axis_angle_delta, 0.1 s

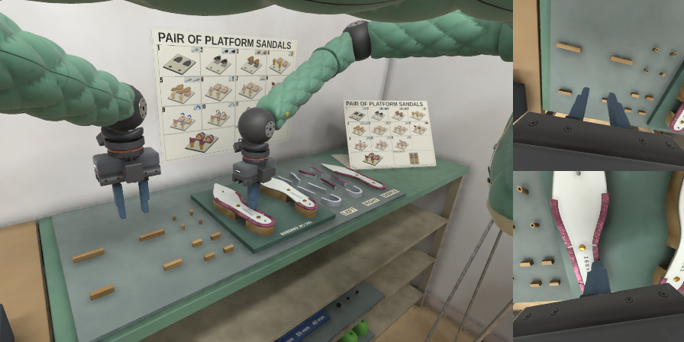R 627 101 70, 0 0 -100, -4 -100 0, 0. L 709 382 131, 0 0 -100, -19 -98 0, 34. Camera 172 621 441, 61 -70 -37, -74 -67 4

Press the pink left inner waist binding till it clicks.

right position: -0.1 -0.1 -1.1
left position: 0.0 0.0 0.0
